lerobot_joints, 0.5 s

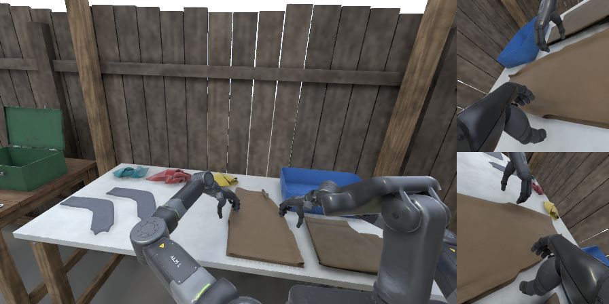R joints 101 21 -79 83 76 -59 16, 620 28 59, 5 6 -100, 67 73 8, 67, tips 15 6 125, 21 87 126, 4 88 125, -13 88 122, -27 86 110. L joints 101 55 -81 75 111 -63 -38, 632 297 59, 5 -7 -100, -61 79 -9, 66, tips 15 -6 124, 21 -88 126, 4 -87 126, -13 -88 122, -27 -87 110. Torso joints 144. Base. Camera -153 247 641, 93 7 -35, 9 -99 4
{"right_j1.pos": 100.6, "right_j2.pos": 21.3, "right_j3.pos": -79.4, "right_j4.pos": 83.2, "right_j5.pos": 75.8, "right_j6.pos": -58.9, "right_j7.pos": 16.1, "right_grip.pos": 70, "right_thumb_x.pos": 14.9, "right_thumb_y.pos": 5.7, "right_thumb_z.pos": 124.5, "right_index_x.pos": 21.3, "right_index_y.pos": 87.4, "right_index_z.pos": 125.7, "right_middle_x.pos": 3.9, "right_middle_y.pos": 87.5, "right_middle_z.pos": 125.4, "right_ring_x.pos": -12.6, "right_ring_y.pos": 87.7, "right_ring_z.pos": 121.9, "right_little_x.pos": -26.6, "right_little_y.pos": 86.4, "right_little_z.pos": 109.9, "left_j1.pos": 101.5, "left_j2.pos": 55.2, "left_j3.pos": -80.5, "left_j4.pos": 74.7, "left_j5.pos": 111.4, "left_j6.pos": -62.7, "left_j7.pos": -37.8, "left_grip.pos": 69, "left_thumb_x.pos": 15.3, "left_thumb_y.pos": -6.1, "left_thumb_z.pos": 124.4, "left_index_x.pos": 21.2, "left_index_y.pos": -87.6, "left_index_z.pos": 125.6, "left_middle_x.pos": 3.8, "left_middle_y.pos": -87.0, "left_middle_z.pos": 125.7, "left_ring_x.pos": -12.7, "left_ring_y.pos": -88.2, "left_ring_z.pos": 121.8, "left_little_x.pos": -26.8, "left_little_y.pos": -86.6, "left_little_z.pos": 109.9, "t1.pos": 143.6, "forward.pos": 0.0, "left.pos": 0.0, "turn_left.pos": 0.0}

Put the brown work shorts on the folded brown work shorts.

{"right_j1.pos": 100.5, "right_j2.pos": 15.4, "right_j3.pos": -78.9, "right_j4.pos": 75.5, "right_j5.pos": 76.9, "right_j6.pos": -58.4, "right_j7.pos": 12.0, "right_grip.pos": 69, "right_thumb_x.pos": 15.0, "right_thumb_y.pos": 6.6, "right_thumb_z.pos": 124.5, "right_index_x.pos": 21.3, "right_index_y.pos": 87.1, "right_index_z.pos": 125.7, "right_middle_x.pos": 3.9, "right_middle_y.pos": 88.0, "right_middle_z.pos": 125.4, "right_ring_x.pos": -12.6, "right_ring_y.pos": 87.6, "right_ring_z.pos": 122.0, "right_little_x.pos": -27.3, "right_little_y.pos": 90.0, "right_little_z.pos": 108.7, "left_j1.pos": 100.8, "left_j2.pos": 55.5, "left_j3.pos": -79.2, "left_j4.pos": 70.1, "left_j5.pos": 112.2, "left_j6.pos": -64.6, "left_j7.pos": -41.1, "left_grip.pos": 69, "left_thumb_x.pos": 15.4, "left_thumb_y.pos": -7.0, "left_thumb_z.pos": 124.4, "left_index_x.pos": 21.2, "left_index_y.pos": -87.1, "left_index_z.pos": 125.5, "left_middle_x.pos": 3.9, "left_middle_y.pos": -86.8, "left_middle_z.pos": 125.7, "left_ring_x.pos": -12.6, "left_ring_y.pos": -87.5, "left_ring_z.pos": 121.8, "left_little_x.pos": -27.7, "left_little_y.pos": -90.2, "left_little_z.pos": 108.5, "t1.pos": 143.6, "forward.pos": -15.3, "left.pos": -9.4, "turn_left.pos": -1.5}
